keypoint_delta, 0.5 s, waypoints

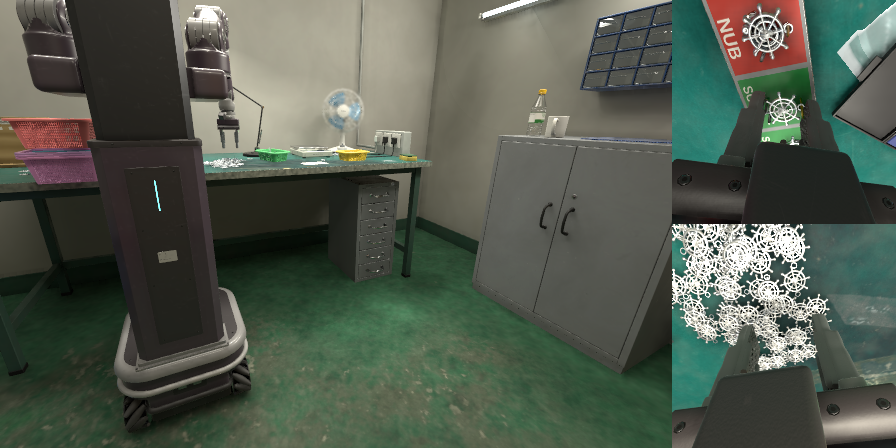R -501 127 1500, 0 100 -1, 97 0 22, 50. L -812 177 1399, 0 100 -1, -6 1 100, 35. Base. Camera 963, 1 32 95, 100 -2 0

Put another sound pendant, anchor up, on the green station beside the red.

R500500500 L500508500500500494499500506 B500500500
